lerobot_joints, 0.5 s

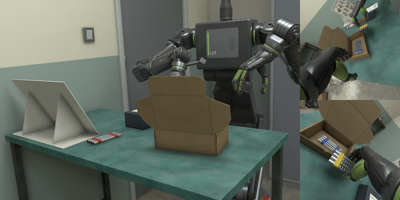R joints 57 30 -65 115 30 -94 66, 482 -78 134, 1 0 -100, 100 3 1, 52, tips 16 13 124, 21 79 125, 4 79 126, -12 79 122, -27 76 109. L joints 54 29 -16 79 71 -103 -47, 547 235 211, 0 0 -100, -33 95 0, 60, tips 15 -9 124, 21 -84 125, 4 -84 125, -12 -85 122, -28 -87 110. Torso joints 422. Base. Camera 1594 455 399, -84 -50 -19, -50 86 -6
{"right_j1.pos": 56.6, "right_j2.pos": 30.3, "right_j3.pos": -64.8, "right_j4.pos": 115.2, "right_j5.pos": 30.2, "right_j6.pos": -94.0, "right_j7.pos": 66.5, "right_grip.pos": 54, "right_thumb_x.pos": 15.9, "right_thumb_y.pos": 12.7, "right_thumb_z.pos": 124.5, "right_index_x.pos": 21.4, "right_index_y.pos": 79.3, "right_index_z.pos": 125.4, "right_middle_x.pos": 4.0, "right_middle_y.pos": 79.3, "right_middle_z.pos": 125.5, "right_ring_x.pos": -12.2, "right_ring_y.pos": 78.8, "right_ring_z.pos": 121.7, "right_little_x.pos": -27.0, "right_little_y.pos": 75.5, "right_little_z.pos": 109.1, "left_j1.pos": 53.7, "left_j2.pos": 29.3, "left_j3.pos": -16.0, "left_j4.pos": 79.0, "left_j5.pos": 70.8, "left_j6.pos": -102.9, "left_j7.pos": -46.9, "left_grip.pos": 63, "left_thumb_x.pos": 15.1, "left_thumb_y.pos": -9.0, "left_thumb_z.pos": 124.2, "left_index_x.pos": 20.6, "left_index_y.pos": -84.2, "left_index_z.pos": 125.0, "left_middle_x.pos": 4.3, "left_middle_y.pos": -84.4, "left_middle_z.pos": 125.5, "left_ring_x.pos": -12.4, "left_ring_y.pos": -84.8, "left_ring_z.pos": 121.5, "left_little_x.pos": -27.6, "left_little_y.pos": -86.6, "left_little_z.pos": 109.5, "t1.pos": 421.8, "forward.pos": 0.0, "left.pos": 0.0, "turn_left.pos": 0.0}

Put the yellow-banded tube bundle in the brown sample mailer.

{"right_j1.pos": 56.8, "right_j2.pos": 30.5, "right_j3.pos": -64.9, "right_j4.pos": 116.4, "right_j5.pos": 30.2, "right_j6.pos": -94.8, "right_j7.pos": 66.4, "right_grip.pos": 39, "right_thumb_x.pos": 14.9, "right_thumb_y.pos": 37.7, "right_thumb_z.pos": 119.5, "right_index_x.pos": 21.1, "right_index_y.pos": 65.9, "right_index_z.pos": 123.5, "right_middle_x.pos": 5.0, "right_middle_y.pos": 72.3, "right_middle_z.pos": 123.5, "right_ring_x.pos": -12.6, "right_ring_y.pos": 75.5, "right_ring_z.pos": 121.8, "right_little_x.pos": -27.0, "right_little_y.pos": 75.3, "right_little_z.pos": 109.1, "left_j1.pos": 53.0, "left_j2.pos": 29.8, "left_j3.pos": -15.5, "left_j4.pos": 80.9, "left_j5.pos": 71.2, "left_j6.pos": -103.2, "left_j7.pos": -46.1, "left_grip.pos": 63, "left_thumb_x.pos": 15.3, "left_thumb_y.pos": -9.0, "left_thumb_z.pos": 124.2, "left_index_x.pos": 20.2, "left_index_y.pos": -83.5, "left_index_z.pos": 125.2, "left_middle_x.pos": 4.3, "left_middle_y.pos": -84.7, "left_middle_z.pos": 125.2, "left_ring_x.pos": -12.4, "left_ring_y.pos": -85.0, "left_ring_z.pos": 121.5, "left_little_x.pos": -27.3, "left_little_y.pos": -86.4, "left_little_z.pos": 109.2, "t1.pos": 421.8, "forward.pos": 77.9, "left.pos": -6.3, "turn_left.pos": 2.8}
